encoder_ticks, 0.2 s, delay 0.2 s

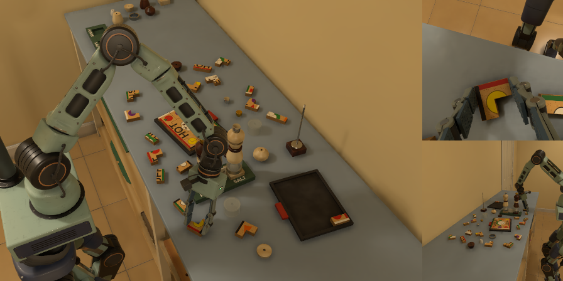R joints -16 42 -39 113 13 46 120, 377 -170 33, -30 -18 -94, -52 85 0, 51. Torso joints 387. Base. Camera 96 -846 1135, 30 63 -72, 90 -44 0
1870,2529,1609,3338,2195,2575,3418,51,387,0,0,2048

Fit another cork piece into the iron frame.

1862,2512,1598,3337,2184,2592,3416,46,387,0,0,2048
